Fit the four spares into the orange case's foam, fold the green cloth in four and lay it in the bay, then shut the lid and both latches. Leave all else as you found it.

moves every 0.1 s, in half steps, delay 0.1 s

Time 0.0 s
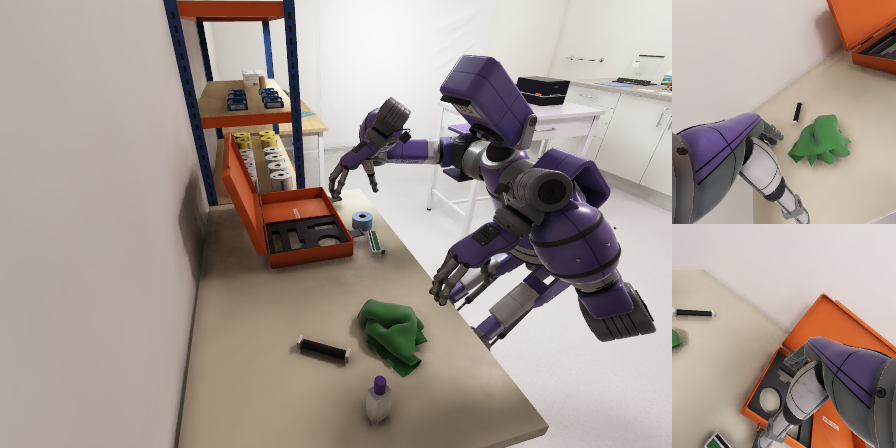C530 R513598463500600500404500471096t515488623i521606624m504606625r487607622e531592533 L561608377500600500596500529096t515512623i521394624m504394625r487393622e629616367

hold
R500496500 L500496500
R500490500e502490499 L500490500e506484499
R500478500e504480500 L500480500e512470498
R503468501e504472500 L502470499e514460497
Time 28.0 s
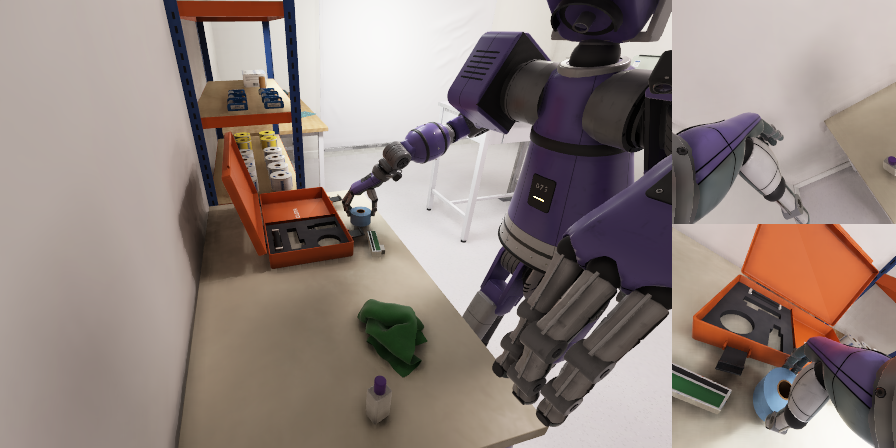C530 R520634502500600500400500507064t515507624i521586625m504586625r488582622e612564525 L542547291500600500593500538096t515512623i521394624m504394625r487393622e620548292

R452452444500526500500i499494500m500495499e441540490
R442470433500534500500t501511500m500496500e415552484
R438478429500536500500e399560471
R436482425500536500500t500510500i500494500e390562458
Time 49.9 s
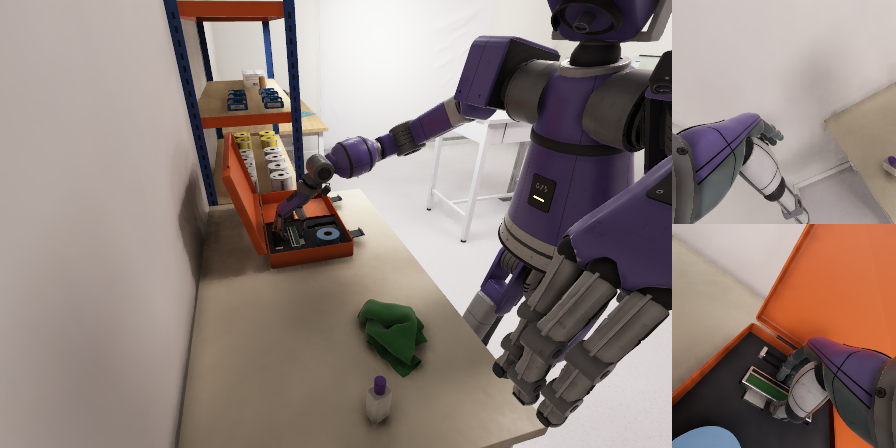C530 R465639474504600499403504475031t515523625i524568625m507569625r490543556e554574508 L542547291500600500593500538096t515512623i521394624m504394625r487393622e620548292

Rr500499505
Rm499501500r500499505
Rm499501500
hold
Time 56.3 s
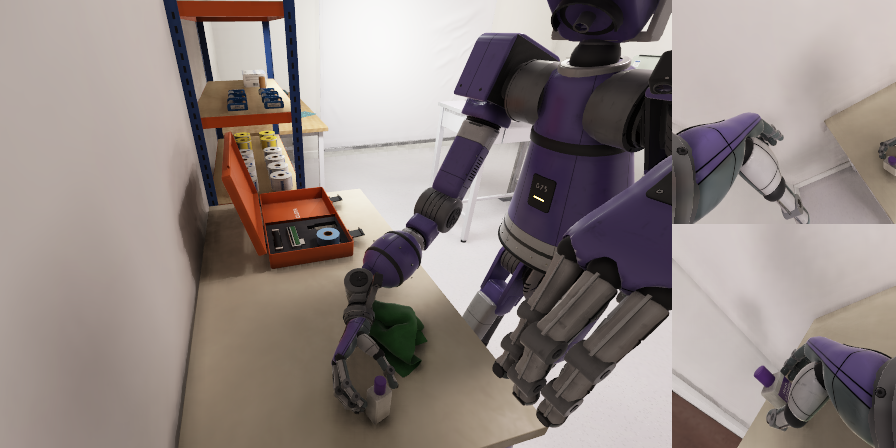C530 R516637341552531420416500446053t515512624i521580625m504581625r488583622e564600440 L542547291500600500593500538096t515512623i521394624m504394625r487393622e620548292

Rt500509500i500495500m500495500r500489500
Rt500503500i500495500m500495500r500494500
Rm500499499r500494500
Rt501513497i500490498m500495499r500497499
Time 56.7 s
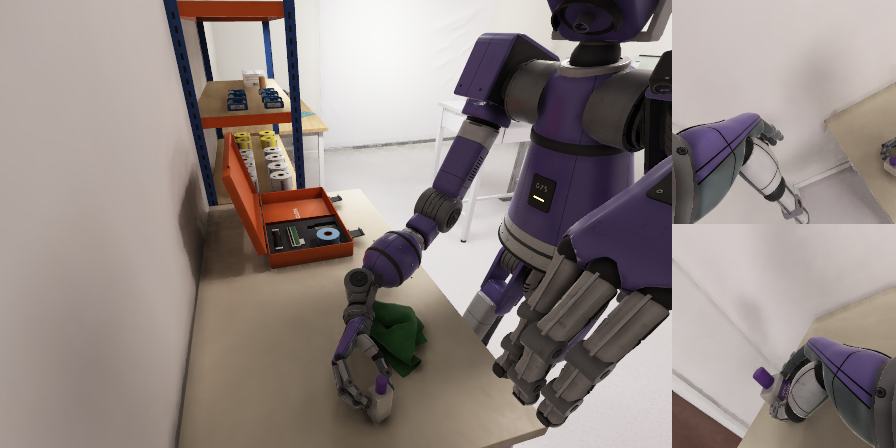C530 R516637341552531420416500446034t515522625i521570626m504571625r488570622e564600440 L542547291500600500593500538096t515512623i521394624m504394625r487393622e620548292

Rt502525493i500486496m500494498r500496499
Rt502526492i500486496m500493498r500496499
Ri499485496m500492498
Rt501523494i499486496
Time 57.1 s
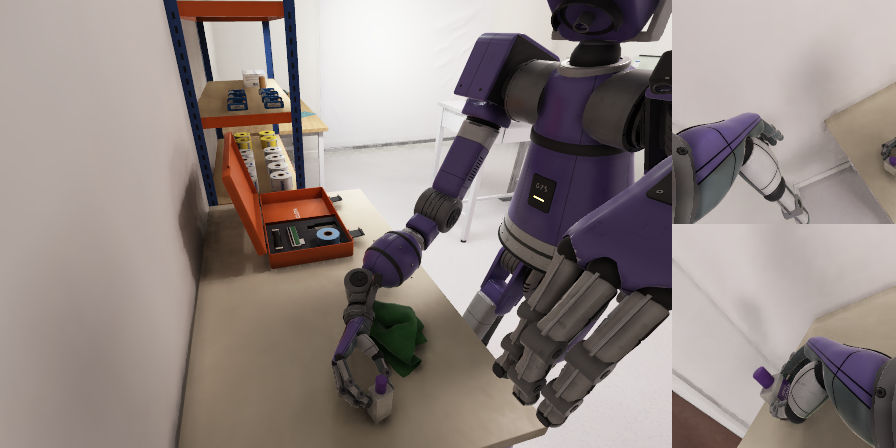C530 R516637341552531420416500446031t516523624i521569625m504569625r487568622e564600440 L542547291500600500593500538096t515512623i521394624m504394625r487393622e620548292

Rt501521494m500493498
Rt500519495i500487497
Rt500517496i500489498m500495499r501497499
Rt500515497i500490498
Rt500514497i500491498r500498499
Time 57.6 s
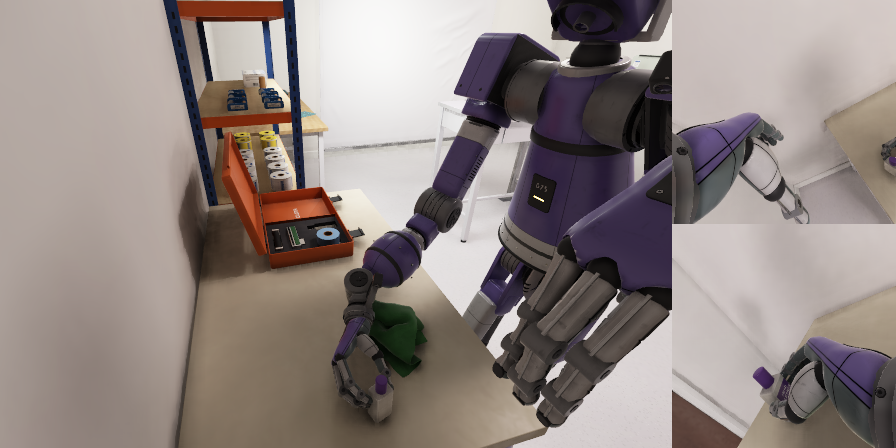C530 R516637341552531420416500446031t516523624i521569625m504569625r487568622e564600440 L542547291500600500593500538096t515512623i521394624m504394625r487393622e620548292

Rt500513497i500492498m500496499r500499500
Rt500512497i500493498
Rt499511498m500497499
Ri499494498
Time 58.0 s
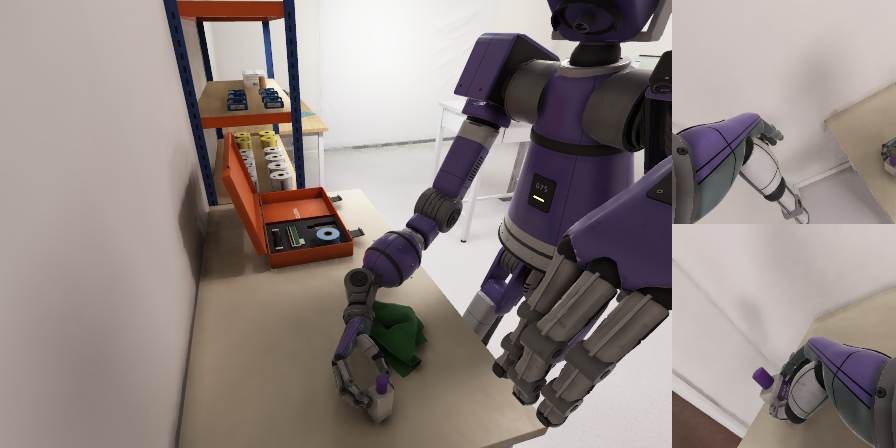C530 R516637341552531420416500446032t516522624i521568626m504569625r488568622e564600440 L542547291500600500593500538096t515512623i521394624m504394625r487393622e620548292

R497484504500502500500t500514497i499493498
R496454509504506503500m501496499e501510545
R494434523509512504500t501516497i500492499e491510582
R497434542514518506500i500492498e484504603
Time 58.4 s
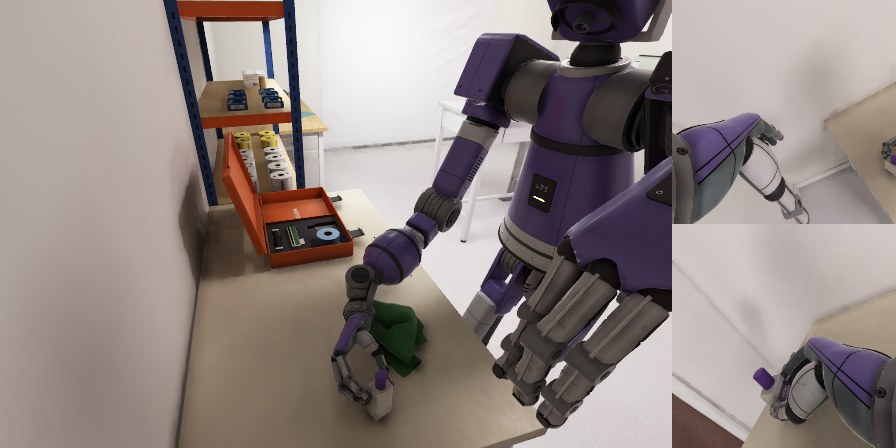C530 R516634342550533420415500447032t515522624i520568625m504569625r488568622e564601443 L542547291500600500593500538096t515512623i521394624m504394625r487393622e620548292

R498450557518522509500i500491498m500495498
R496468565519526510500t501514497
R492484572519530510500t501513497i500492498m500496498
R490490575522530511500t501512497i500493498
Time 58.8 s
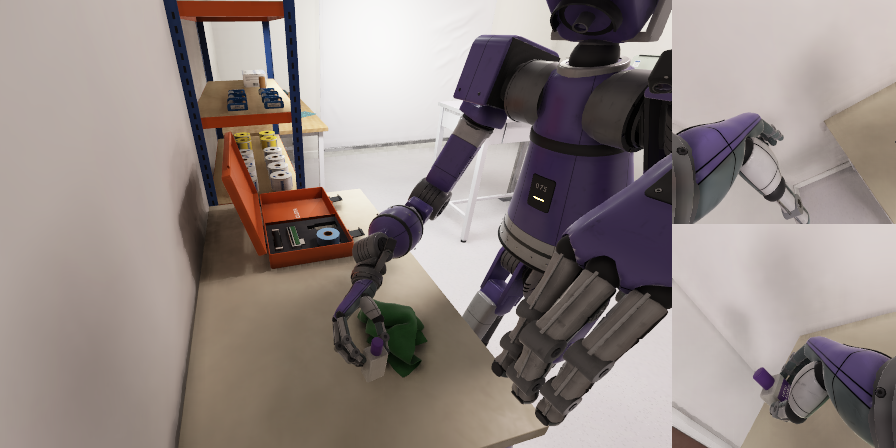C530 R515624351537544418409501459031t515522624i521568626m504569625r488568622e565603461 L542547291500600500593500538096t515512623i521394624m504394625r487393622e620548292

R489494578522530511500m500496499e564516523
R487496579523530510500t501514497e560512520
R487498579523530510500t501516497i500491498m500495499e558508515
R488496576523530510500t501517496r500498499e546504519
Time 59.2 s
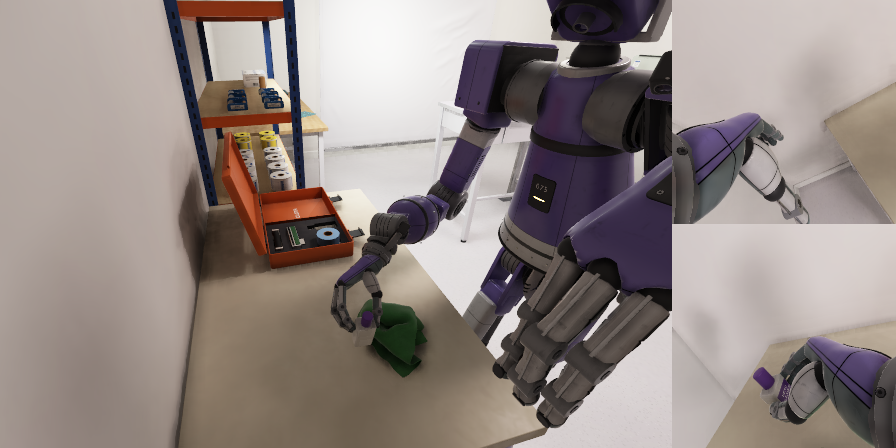C530 R511622369513560421402497482032t515522624i521568625m504569625r488568622e579606467 L542547291500600500593500538096t515512623i521394624m504394625r487393622e620548292

R488498576523530510500e540502520
R487498579524530512500t501515497e543502514
R488498576524530512500e540500511
R490498575523530510500t501514497i499491498r500501500e529498516
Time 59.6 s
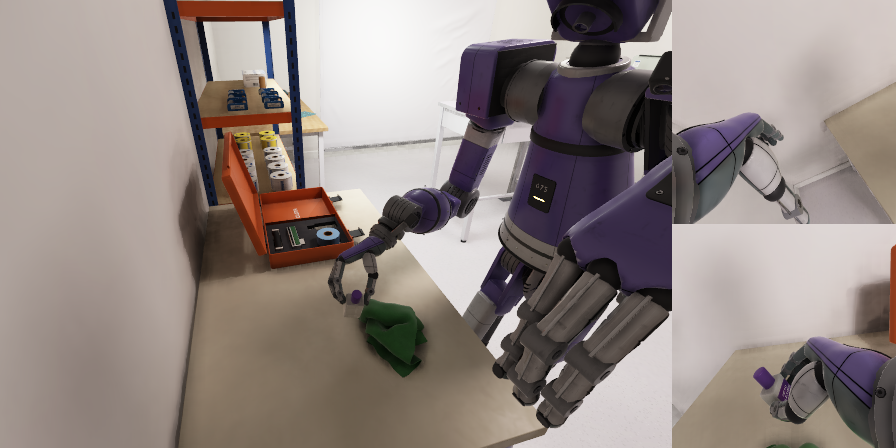C530 R508622386491573432401489502031t515523624i521568625m504569626r488567621e588607471 L542547291500600500593500538096t515512623i521394624m504394625r487393622e620548292

R488500576523530510500e529498512
R488502576523530510500e530500505
R489502574523530510500t501513497i500492498m500495498e518498513
R489502574523530510500r500499500e514498513
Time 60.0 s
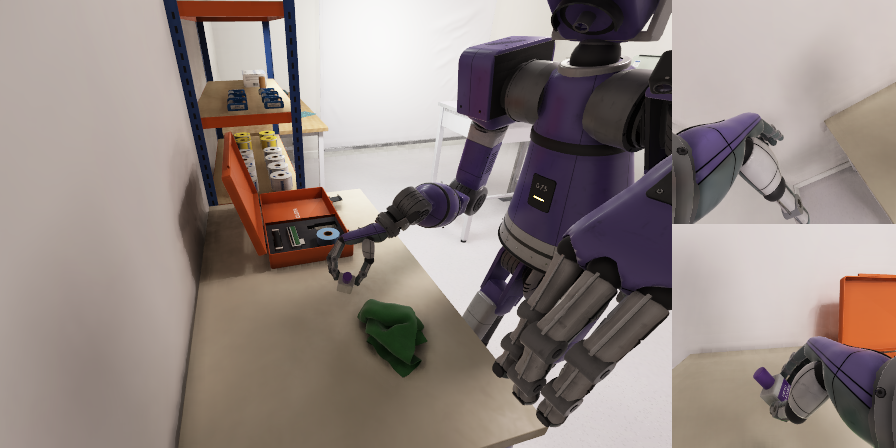C530 R505621402472581448404479520032t515522624i521568626m504569626r487567621e594607474 L542547291500600500593500538096t515512623i521394624m504394625r487393622e620548292

R485500575523530506500
R486502577521530496500
R485502575516530487500
R483504575512530480500t501515497
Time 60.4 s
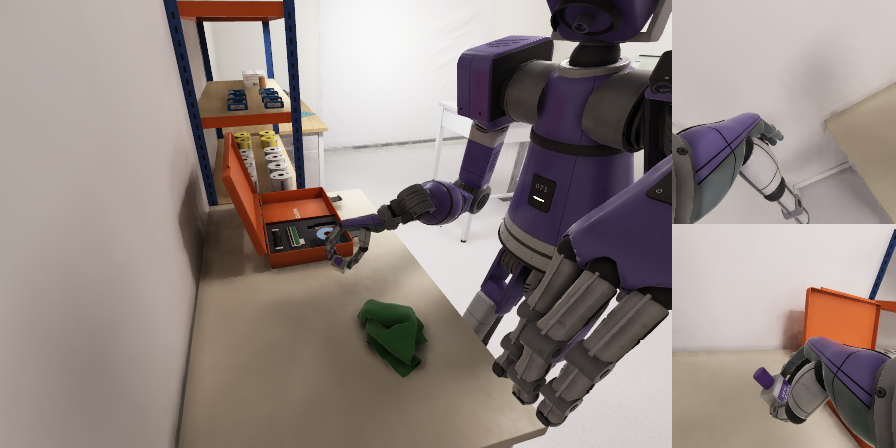C530 R502621416460585466411471534032t515522624i521568625m504569625r487567621e597606475 L542547291500600500593500538096t515512623i521394624m504394625r487393622e620548292

R481502575510530477500e469502489
R482500577509530475500
R482500577509530475500
R483502576509530475500
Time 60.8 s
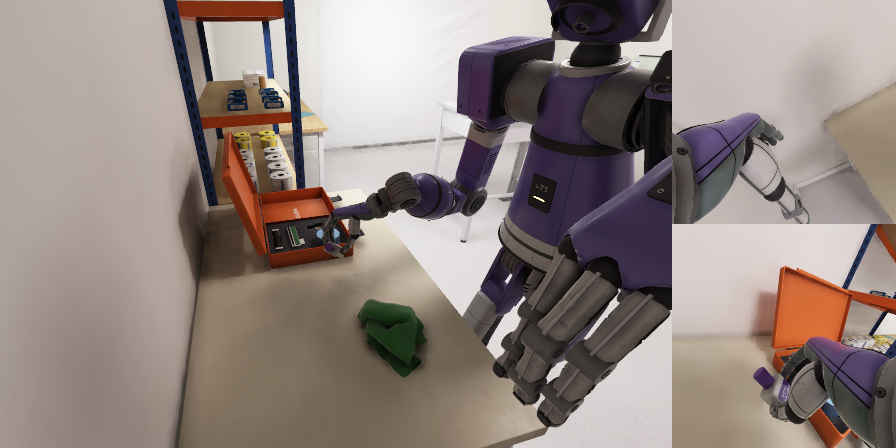C530 R498621435468593483417481553032t515522624i521568625m504569625r487567621e592607473 L542547291500600500593500538096t515512623i521394624m504394625r487393622e620548292

R483500575509528475500
R481502575509528475500e448496496
R481502575509530475500
R482500577510530477500e448492487
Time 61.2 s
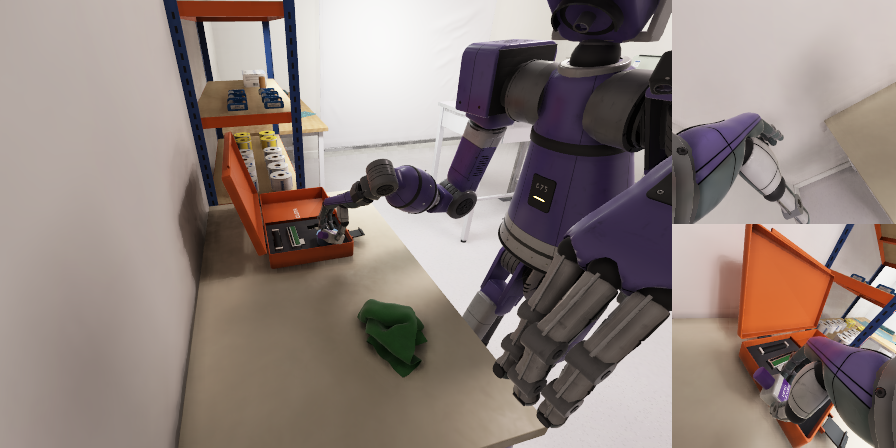C530 R496622449481598493426490566031t515522624i521568625m504569625r487567621e583607470 L542547291500600500593500538096t515512623i521394624m504394625r487393622e620548292

R481500575510530477500
R481502575510530477500
R480502578510530477500
R480502578509528477500
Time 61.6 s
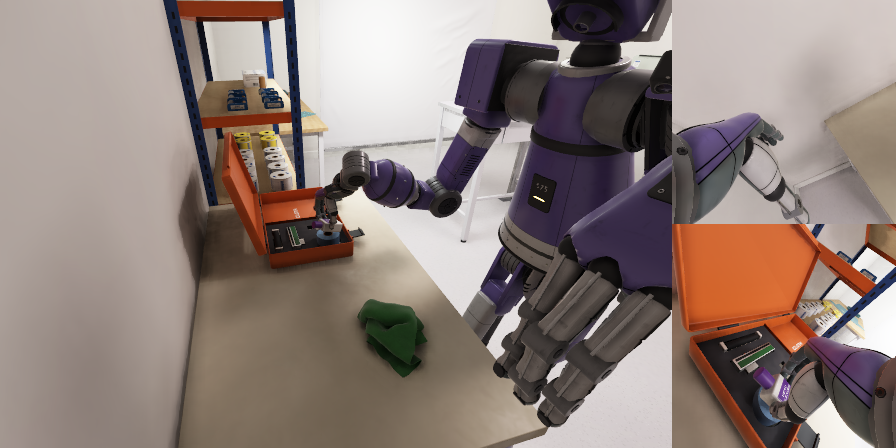C530 R492623467500600503443498582031t515522624i521568625m504569625r487567621e572604469 L542547291500600500593500538096t515512623i521394624m504394625r487393622e620548292

R482504577508528476500e443480491
R483506575509530475500e444480475
R484520565509528477500e451480467
R485540558509524482500e459482469
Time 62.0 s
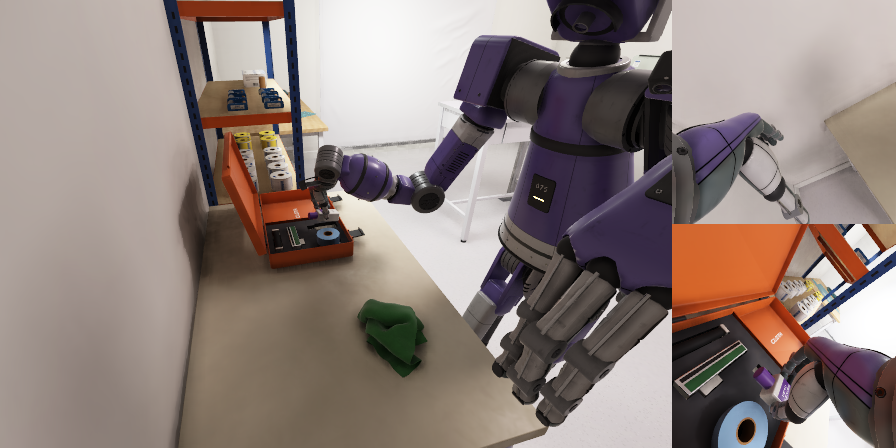C530 R489623482516598506459501591031t515522624i521569625m504569625r487567621e560600467 L542547291500600500593500538096t515512623i521394624m504394625r487393622e620548292

R490554541508516485500
R495550521505508493500
R497534508504504498500
hold
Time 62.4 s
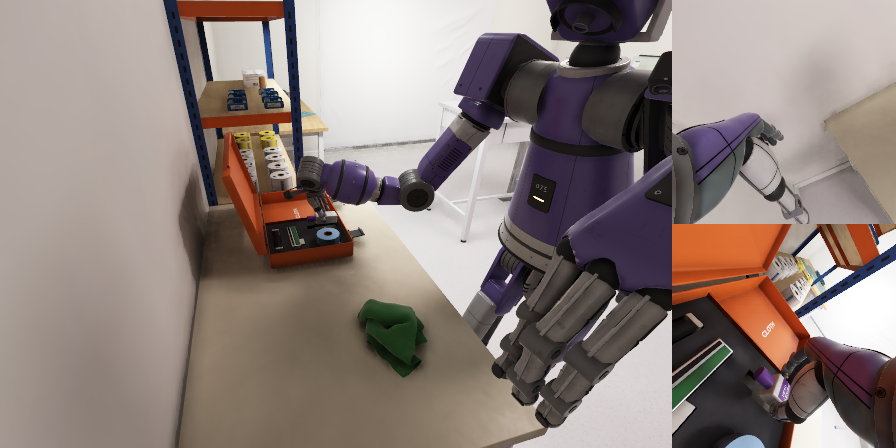C530 R487633493530595508474501597031t515523624i521569625m504569625r487567621e554597463 L542547291500600500593500538096t515512623i521394624m504394625r487393622e620548292

hold
hold
hold
hold
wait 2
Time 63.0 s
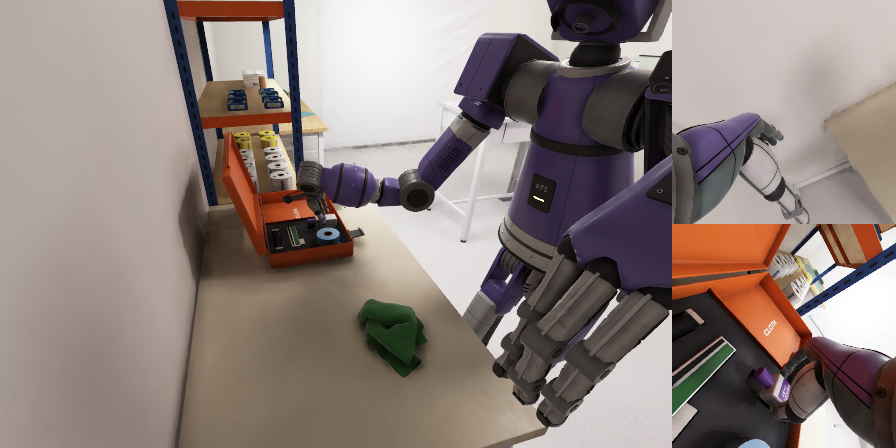C530 R487635493530595508475500597031t515523624i521569625m504569625r487567621e554597463 L542547291500600500593500538096t515512623i521394624m504394625r487393622e620548292

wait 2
R501506502
R502512504501502497500
R501516502
R498514501
hold
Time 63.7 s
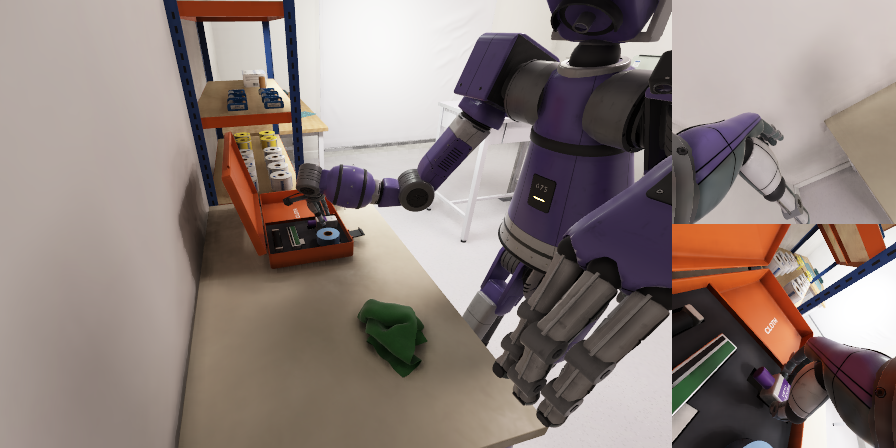C530 R487637493532594508475500597031t515523624i521569625m504569625r487567621e553597463 L542547291500600500593500538096t515512623i521394624m504394625r487393622e620548292

R500502500
R500500500
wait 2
R500502500
hold
R500502500
hold
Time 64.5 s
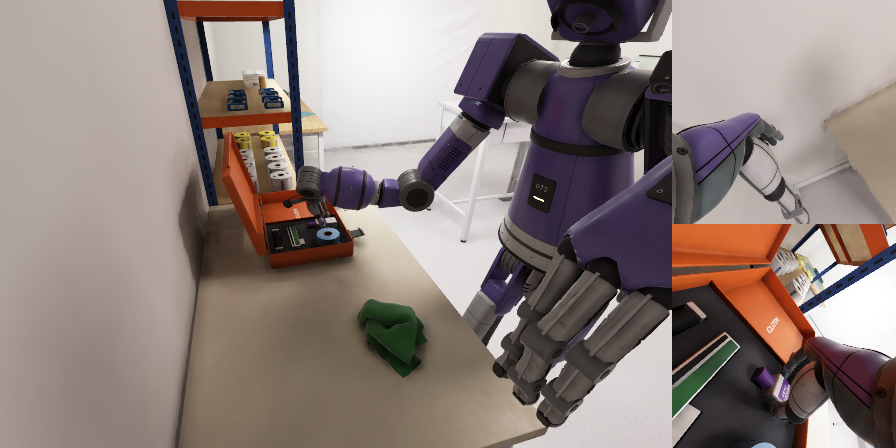C530 R487638493531595508475500597031t515522624i521568625m504569625r487567621e553597463 L542547291500600500593500538096t515512623i521394624m504394625r487393622e620548292

hold
Rt501507499i499496499m500497499
Rt500501500i501500500m500499500
Rt500499500i500501500m500501500r500501500
Rt500499500i500502500m500502500r500502500
Rt500499500i500503500m500503500r500503500
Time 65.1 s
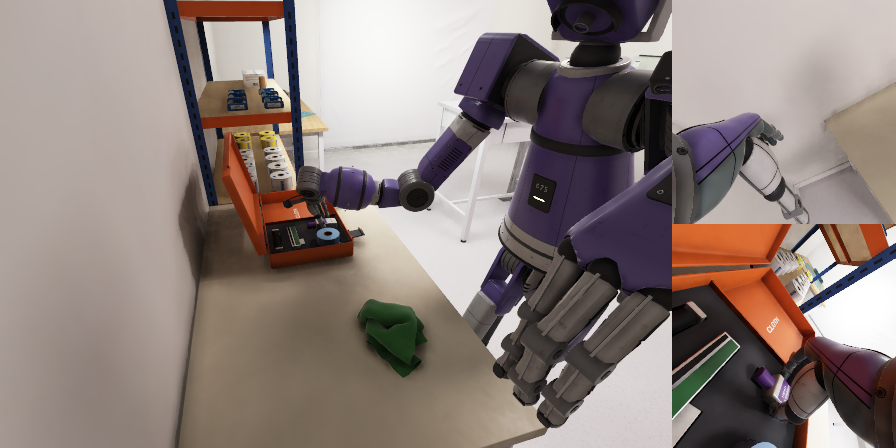C530 R487638493532595508475500597034t515520625i521569625m504570625r487567621e553597463 L542547291500600500593500538096t515512623i521394624m504394625r487393622e620548292

Rt500498500i500504500m500503500r500504500
Rt500494500i500509501m500506500r500509500
Rt500496500i500510501
Rt500498500i500509500m500504500
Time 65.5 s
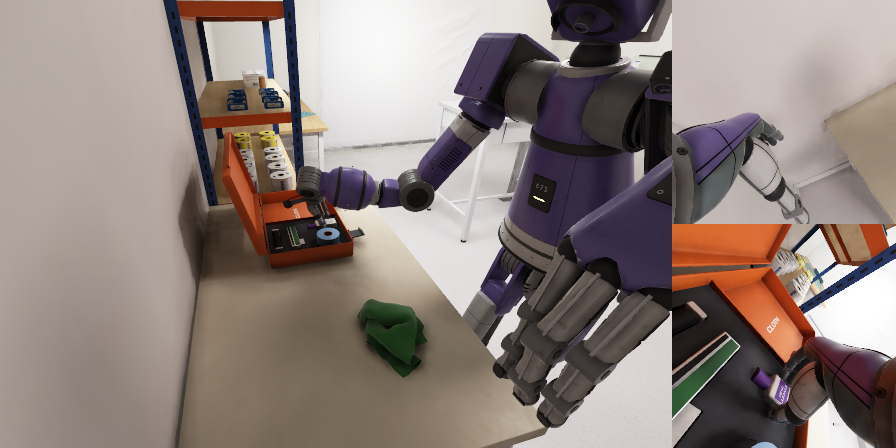C530 R487638493532595508475500597043t515516625i521574625m504575625r487574621e553597463 L542547291500600500593500538096t515512623i521394624m504394625r487393622e620548292

Ri501507500
Rt500501500
Ri501502500
hold
Ri500500499
Ri500499500
hold
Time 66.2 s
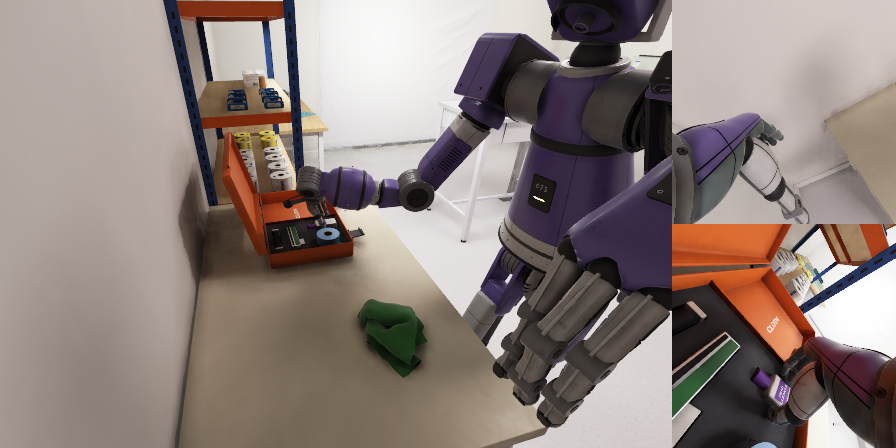C530 R487638493532595508475500597048t515516625i521581625m504577625r487577621e553597463 L542547291500600500593500538096t515512623i521394624m504394625r487393622e620548292

Ri500498501
R500486500i500498500
R500460500i500497500
R500432500e492494493
R500414500e485490485
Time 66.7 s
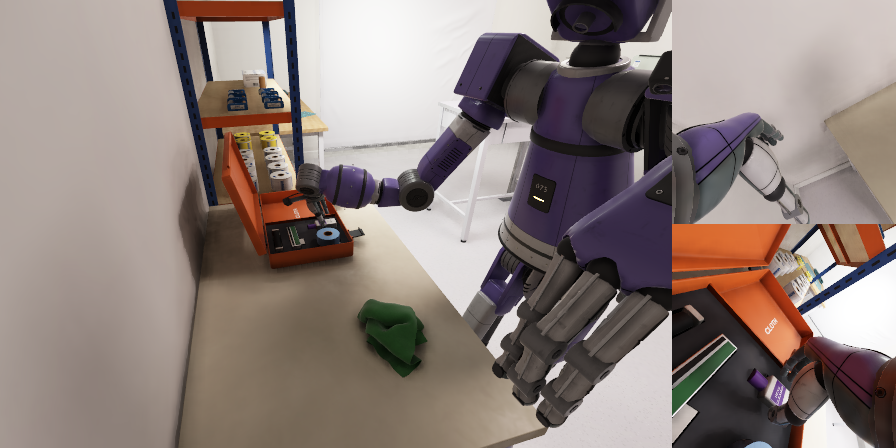C530 R487635493532595508475500597047t515516625i521578625m504577625r487577621e553597463 L542547291500600500593500538096t515512623i521394624m504394625r487393622e620548292

R500422500e483490489
R500446500
R500474500
R500488500
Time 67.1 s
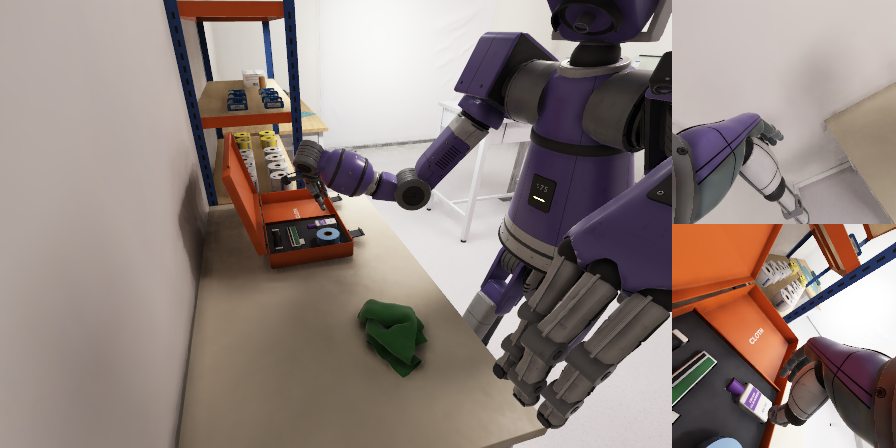C530 R487620493531595508475500597046t515516625i521577625m504577625r487577621e550595461 L542547291500600500593500538096t515512623i521394624m504394625r487393622e620548292

hold
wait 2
Li499500500m500507500r500502500
Li497500500m500533494r500520501
Li495500500m501555473r501552487
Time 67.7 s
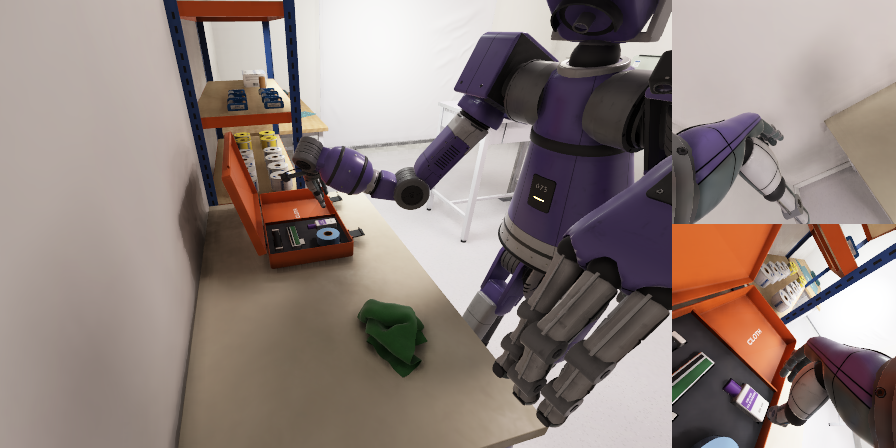C530 R487618493532595508475500597046t515516625i521577625m504577625r487577621e550595461 L542547291500600500593500538096t515512623i521394624m504394625r487393622e620548292

Li495500500m502550457r502562457
Lm502527461r502541447
hold
Lm500502493r501502487
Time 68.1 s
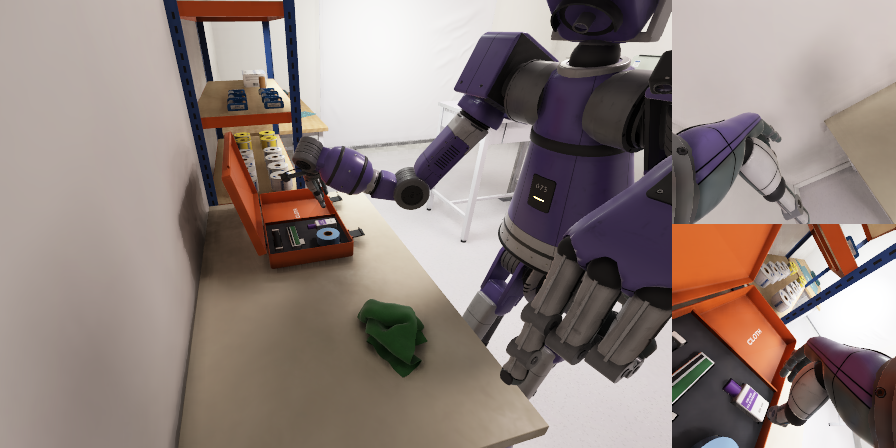C530 R487618493532595508475500597046t515516625i521577625m504577625r487577621e550595461 L542547291500600500593500538073t515512623i515395624m506455585r489459583e620548292

Lm500501495r501500495
Lr500500497
Rt500499500i500501500m500499500
Rt500494501i499507502m500492497r500496499 Lm500500499
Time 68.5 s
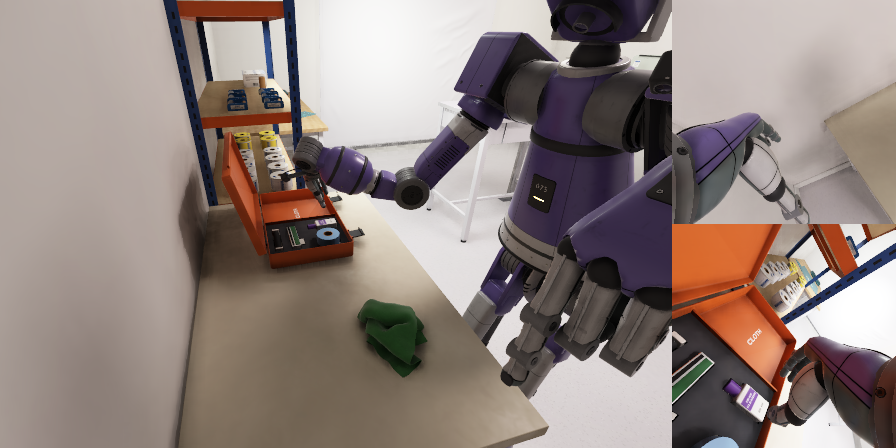C530 R487618493532595508475500597046t515516625i521577625m504577625r487577621e550595461 L542547291500600500593500538072t515512623i515395624m506457575r490460567e620548292

Rt500484501i497515501m501477482r500482490
Rt500477499i495523498m502469463r502464467
Rt500479498i495518498m502476459r503469452
Rt500486497i497513497m501490469r502485459
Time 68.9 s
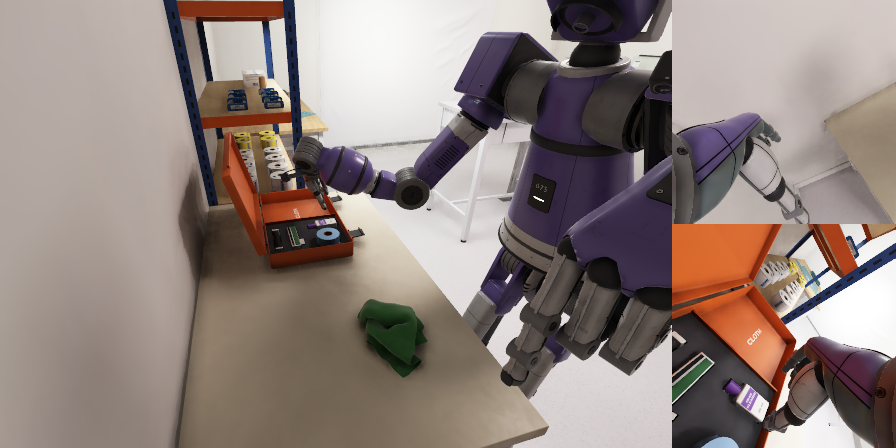C530 R487618493532595508475500597057t515502626i518593626m505553606r488556608e550595461 L542547291500600500593500538072t515512623i515395624m506457575r490460566e620548292

Rm500498488r501498478
Rm500500495
Rm500500497
Rr500500499
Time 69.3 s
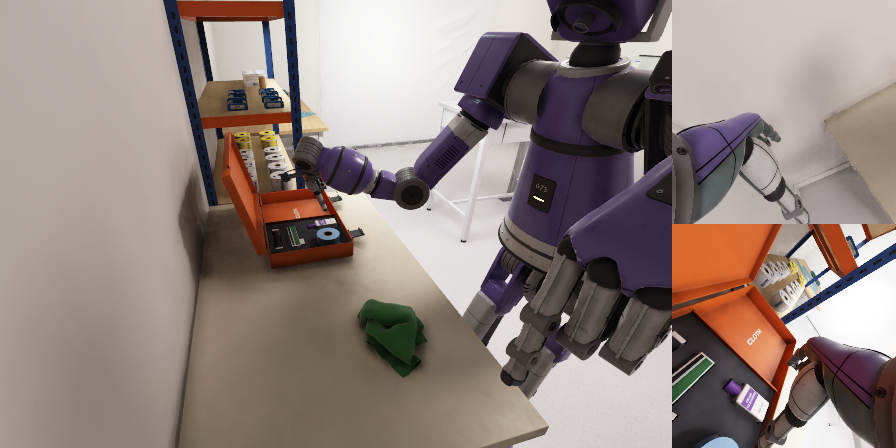C530 R487618493532595508475500597071t515488623i515606623m506543577r490540567e550595461 L542547291500600500593500538072t515512623i515395624m506457575r490460566e620548292

Rm500500499
hold
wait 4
R503500494498494501500t500504501i500496501 L499510507500506500500t500499500i500504501
R507500487499488503500t500513502i500487502 L498522517500514500500t500494502i500512502
